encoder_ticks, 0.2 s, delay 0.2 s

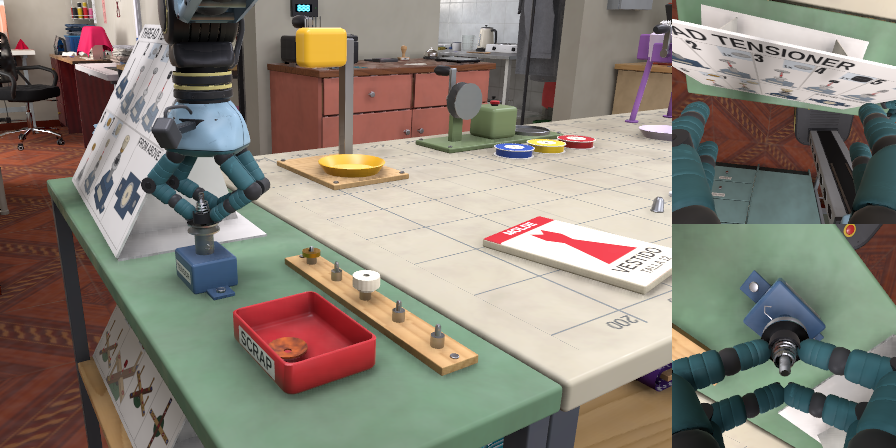R joints 102 10 -108 88 102 -75 -52, 449 22 61, 0 0 -100, -59 81 0, 16, tips 18 -16 109, 19 17 108, -19 6 108, -19 -6 108. L joints 144 42 -130 75 -55 101 -68, 498 313 329, 0 0 -100, 0 -100 0, 112, tips 19 66 131, 19 -66 131, -19 -66 131, -19 66 131. Torso joints 643. Camera 151 -556 272, 60 73 -32, 77 -63 0
3204,2157,817,3045,3211,1199,1461,16,18,-16,109,19,17,108,-19,6,108,-19,-6,108,3684,2525,571,2897,1428,3199,1279,112,19,66,131,19,-66,131,-19,-66,131,-19,66,131,643

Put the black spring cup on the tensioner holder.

3204,2157,817,3045,3212,1199,1461,19,18,-18,109,19,19,109,-19,8,108,-19,-8,108,3684,2525,571,2897,1428,3199,1279,112,19,66,131,19,-66,131,-19,-66,131,-19,66,131,643
